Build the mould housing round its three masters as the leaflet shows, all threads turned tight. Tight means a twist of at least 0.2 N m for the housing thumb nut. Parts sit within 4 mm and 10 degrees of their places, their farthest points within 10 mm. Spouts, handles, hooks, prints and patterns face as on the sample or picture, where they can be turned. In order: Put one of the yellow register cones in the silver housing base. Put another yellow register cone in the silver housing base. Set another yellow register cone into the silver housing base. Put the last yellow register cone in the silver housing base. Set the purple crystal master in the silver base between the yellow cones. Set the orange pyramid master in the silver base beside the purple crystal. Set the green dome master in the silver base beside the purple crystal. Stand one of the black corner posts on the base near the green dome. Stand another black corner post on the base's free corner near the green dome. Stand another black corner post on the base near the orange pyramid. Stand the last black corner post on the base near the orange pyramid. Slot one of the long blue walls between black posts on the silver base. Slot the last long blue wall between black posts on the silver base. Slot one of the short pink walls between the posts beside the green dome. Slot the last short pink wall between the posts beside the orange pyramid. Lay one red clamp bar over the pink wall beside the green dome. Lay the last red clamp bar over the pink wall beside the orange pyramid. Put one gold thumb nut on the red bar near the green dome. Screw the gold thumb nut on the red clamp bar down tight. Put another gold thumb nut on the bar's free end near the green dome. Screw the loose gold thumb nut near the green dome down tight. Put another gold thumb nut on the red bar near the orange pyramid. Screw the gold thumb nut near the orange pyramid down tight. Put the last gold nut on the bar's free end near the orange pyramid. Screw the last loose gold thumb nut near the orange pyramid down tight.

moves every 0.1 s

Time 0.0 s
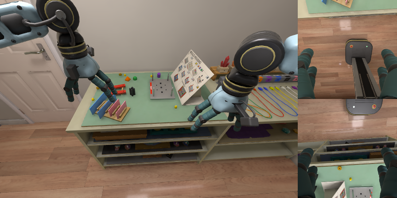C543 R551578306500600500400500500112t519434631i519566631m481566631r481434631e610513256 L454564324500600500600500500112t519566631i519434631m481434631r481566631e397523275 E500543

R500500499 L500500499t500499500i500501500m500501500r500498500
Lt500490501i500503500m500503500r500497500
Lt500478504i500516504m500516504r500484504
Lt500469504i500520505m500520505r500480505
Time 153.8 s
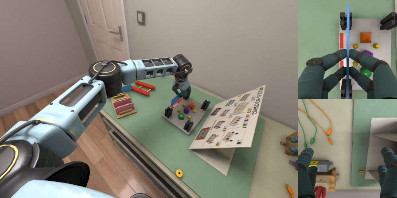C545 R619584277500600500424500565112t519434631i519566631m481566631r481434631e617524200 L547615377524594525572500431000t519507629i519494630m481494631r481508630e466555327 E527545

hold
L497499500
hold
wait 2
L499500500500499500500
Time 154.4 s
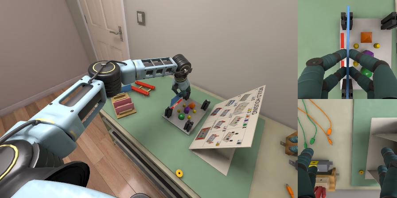C545 R619584277500600500424500565112t519434631i519566631m481566631r481434631e617524200 L547615377524594525572500431000t519507629i519494630m481494631r481508630e466555327 E527545

L499502500499498500500
L499505500
L499507500
L498508499
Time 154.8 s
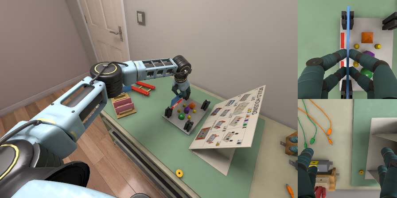C545 R619584277500600500424500565112t519434631i519566631m481566631r481434631e617524200 L547616377523594524573500432000t519507629i519494630m481494631r481508630e467556326 E527545

L498508499
L498507499
L498506499
L498504499
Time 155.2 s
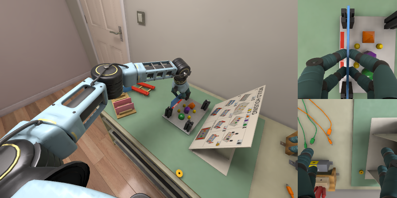C545 R619584277500600500424500565112t519434631i519566631m481566631r481434631e617524200 L547619377523594524573500432000t519507629i519494630m481494631r481507630e467558326 E527545

hold
hold
hold
L499508499500500499500
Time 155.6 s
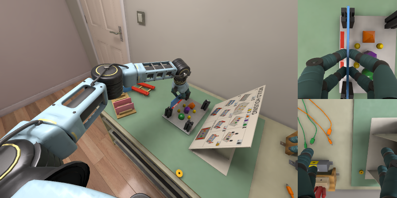C545 R619584277500600500424500565112t519434631i519566631m481566631r481434631e617524200 L546620377523594524573500432000t519507629i519494630m481494631r481507630e467558326 E527545

L499516499
L499522499
L499524499
L499522499
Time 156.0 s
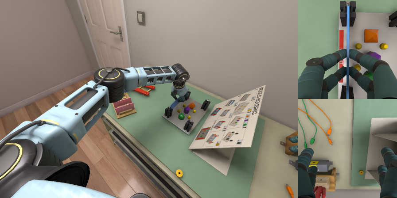C545 R619584277500600500424500565112t519434631i519566631m481566631r481434631e617524200 L547627377524594524573499432000t519507629i519494630m481494631r481507630e468561326 E527545

L499521499
L499517499
L499514499
L499511499
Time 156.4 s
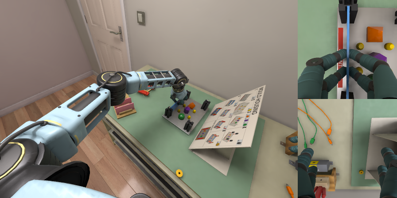C545 R619584277500600500424500565112t519434631i519566631m481566631r481434631e617524200 L547632377524594524573499432000t519507629i519494630m481494631r481507630e469564325 E527545

L499509499
L499506499
hold
hold
hold
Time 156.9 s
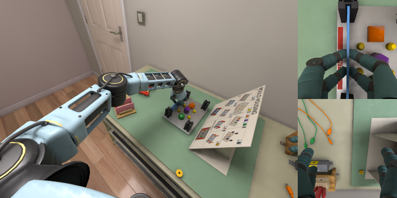C545 R619584277500600500424500565112t519434631i519566631m481566631r481434631e617524201 L547633378524594525573499432000t519507629i519494630m481494630r481507630e470565325 E527545

L499500500
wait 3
L499499499
hold
hold
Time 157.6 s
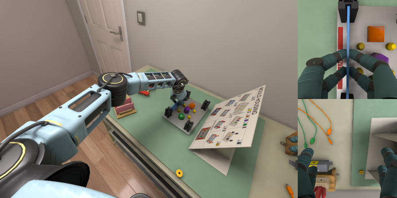C545 R619584277500600500424500565112t519434631i519566631m481566631r481434631e617524200 L547633377524594524573499432000t519507629i519494630m481494630r481507630e469565325 E527545

hold
Lt500485493i500525484m500526483r500473483
Lt500496498i500508496m500508496r500492496
Lt500501500i500499500m500499500r500501500
Lt500503500i500497500m500497500r500503500
Lt500505500i500494500m500494500r500506500
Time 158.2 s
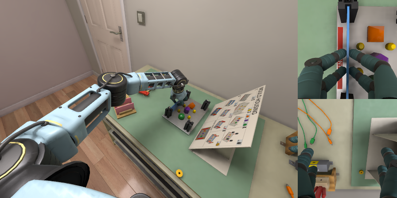C545 R619584277500600500424500565112t519434631i519566631m481566631r481434631e617524200 L547633377524594524573499432004t519510630i519491631m481491631r481510631e469565325 E527545

Lt500508501i500492500m500491500r500507500
Lt500505501i500493500
Lm500496500
L498497499
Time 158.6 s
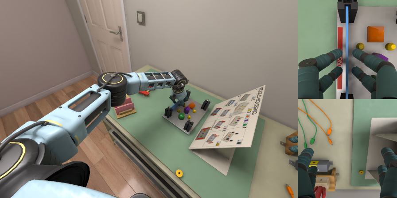C545 R619584277500600500424500565112t519434631i519566631m481566631r481434631e617524200 L547633377524594524573499432016t519516631i519484631m481483631r481516631e469565325 E527545

L497489500500501499500
L494477500501502499500
L484462504502503499500
L472455507502504498500
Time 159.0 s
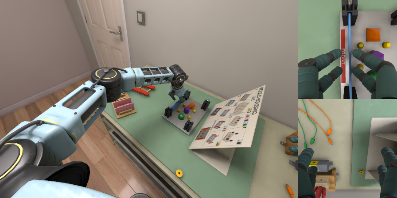C545 R619584277500600500424500565112t519434631i519566631m481566631r481434631e616524200 L544624378526593525571499430017t519516631i519483631m481483631r481517631e465561326 E527545

L457458512502504498500
L446468515502505498500
L439481517502505498500
L435491518502505497500
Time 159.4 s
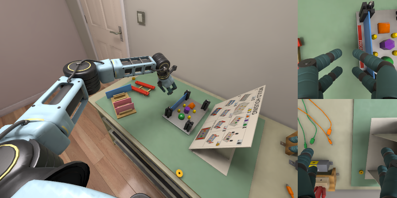C545 R619584277500600500424500565112t519434631i519566631m481566631r481434631e617524200 L526614384530592527567500426017t519516631i519483631m481483631r481517631e447556329 E527545

L434497518502505497500
L434499519502505498500
L435500518502505498500
L435500519502505498500
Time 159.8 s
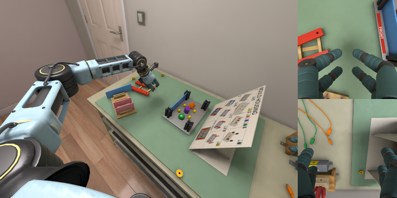C545 R619584277500600500424500565112t519434631i519566631m481566631r481434631e617524200 L503613390535590527562500422017t519516631i519483631m481483631r481517631e428557325 E527545

L436500518502505498500
L436500518502504498500
L436499518502504498500
L435500518502505498500
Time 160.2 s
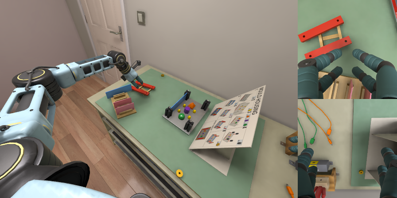C545 R619584277500600500424500565112t519434631i519566631m481566631r481434631e617524200 L480613397539588527558500418017t519516631i519483631m481483631r481517631e416558320 E527545

L436501518502505497500
L436503518502505497500
L437505518502505497500
L440509517502505498500
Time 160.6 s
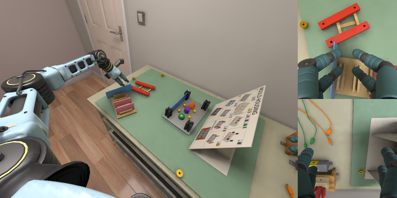C545 R619584277500600500424500565112t519434631i519566631m481566631r481434631e617524200 L457615404544586526552499415017t519516631i519483631m481483631r481517631e411560316 E527545

L453514513502504498500
L468517508
L484512504
hold
